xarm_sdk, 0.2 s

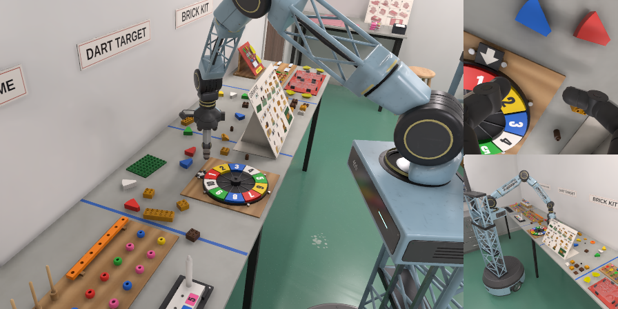R 571 -510 78, -1 -4 -100, 4 -100 4, 62, tips 0 -50 175, 30 123 159, 0 36 163, -30 125 157. Base. Camera 521 734 826, -3 -85 -53, -100 0 6
arm.set_servo_cartesian([571.0, -510.4, 77.7, 177.8, 0.7, 2.3])
arm.set_gripper_position(347)
arm.move_thumb(0.0, -49.8, 175.1)
arm.move_index(30.3, 122.5, 159.0)
arm.move_middle(0.0, 35.6, 162.6)
arm.move_ring(-30.3, 124.6, 156.7)
base.move(0.0, 0.0, 0.0)

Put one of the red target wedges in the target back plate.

arm.set_servo_cartesian([603.7, -537.5, 76.5, 177.8, 0.0, 20.3])
arm.set_gripper_position(286)
arm.move_thumb(0.0, -38.8, 160.1)
arm.move_index(30.3, 124.8, 157.3)
arm.move_middle(0.0, 34.6, 159.9)
arm.move_ring(-30.3, 124.7, 156.6)
base.move(0.2, 0.0, 0.0)
